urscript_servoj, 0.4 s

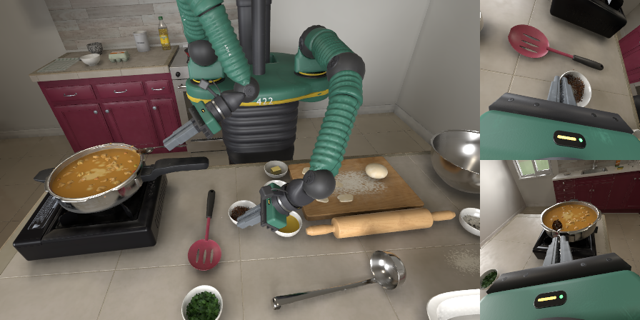R joints 4 36 31 132 -85 84 -19, 426 -292 234, 29 -86 -42, -94 -35 6, 5. L joints 2 84 34 53 12 56 -94, 555 -105 36, -22 -68 -70, -97 11 21, 5. Torso joints 795. Base. Camera 1044 -106 626, -80 1 -60, 5 100 -5
servoj([0.0761, 0.6272, 0.5484, 2.3035, -1.4855, 1.4654, -0.3354]) # right
rq_move(242) # right
servoj([0.0372, 1.4733, 0.5951, 0.9203, 0.2105, 0.9848, -1.6407]) # left
rq_move(244) # left
set_torso([0.795])
set_base([0.000, 0.000, 0.0000])

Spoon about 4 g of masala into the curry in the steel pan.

servoj([0.2527, 0.6002, 0.4599, 2.2885, -1.5300, 1.3798, -0.4372]) # right
rq_move(255) # right
servoj([0.0363, 1.4756, 0.5947, 0.9181, 0.2104, 0.9846, -1.6409]) # left
rq_move(255) # left
